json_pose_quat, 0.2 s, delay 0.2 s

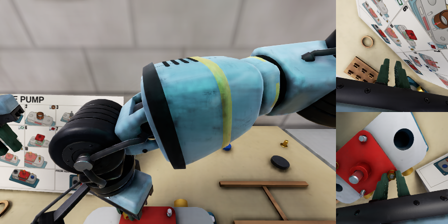R 349 86 100, -1 0 -100, 37 93 0, 18. L 441 386 186, 1 0 -100, 50 -87 0, 14. Base. Camera 236 0 408, 86 0 -51, 0 -100 0
{"right": {"position": [0.349, 0.086, 0.100], "rotation": [0.003, -0.190, -0.982, 0.000], "gripper": 0.018}, "left": {"position": [0.441, 0.386, 0.186], "rotation": [0.000, 0.966, 0.258, 0.003], "gripper": 0.014}, "base": [0.000, 0.000, 0.000]}

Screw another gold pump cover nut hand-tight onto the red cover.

{"right": {"rotation": [0.002, -0.199, -0.980, -0.001], "gripper": 0.033}}
